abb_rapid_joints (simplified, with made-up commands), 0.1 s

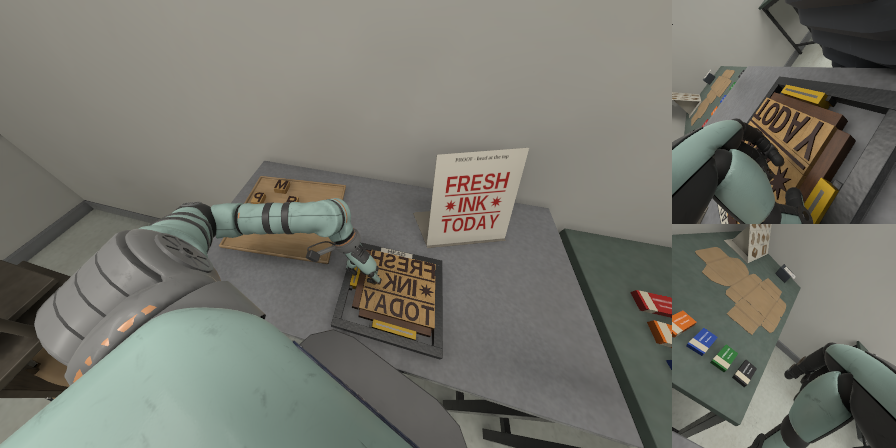R joints 120 92 -119 119 -141 116 -94, 398 -423 1166, 0 0 -100, 16 -99 0, 53, tips 12 -5 105, 13 84 105, 5 36 62. L joints 22 55 -41 124 92 -72 -12, 309 144 928, 0 0 -100, -9 100 0, 16, tips 14 -20 90, 14 -60 91, 5 -37 62. Torso joints 348. Base. Head 35 50. Camera 73 44 1472, 50 37 -78, 58 -81 -2
T_ROB_R: MoveAbsJ [120.1,91.6,-118.7,119.2,-140.8,115.8,-93.8], v10, fine, tool0;
T_ROB_R: g_MoveTo 53.1;
T_ROB_R: Set_thumb [12.4,-5.4,104.7];
T_ROB_R: Set_index [12.7,84.2,105.4];
T_ROB_R: Set_middle [5.4,36.5,62.0];
T_ROB_L: MoveAbsJ [21.8,55.3,-41.0,124.0,92.4,-72.4,-12.0], v10, fine, tool0;
T_ROB_L: g_MoveTo 16.0;
T_ROB_L: Set_thumb [14.1,-19.5,90.3];
T_ROB_L: Set_index [14.0,-59.6,91.4];
T_ROB_L: Set_middle [5.4,-36.8,61.9];
Set_torso [347.9];
Set_base [0.0,0.0,0.0];
Set_head [35.5,50.0];

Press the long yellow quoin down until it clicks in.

T_ROB_R: g_MoveTo 53.5;
T_ROB_R: Set_thumb [13.2,-5.6,105.5];
T_ROB_R: Set_middle [5.4,36.6,61.7];
T_ROB_L: MoveAbsJ [25.9,53.3,-44.2,122.6,97.5,-75.8,-17.5], v200, fine, tool0;
T_ROB_L: g_MoveTo 16.8;
T_ROB_L: Set_thumb [14.2,-19.3,90.3];
T_ROB_L: Set_index [13.6,-60.0,91.2];
T_ROB_L: Set_middle [5.4,-36.8,62.0];
Set_head [35.4,50.0];
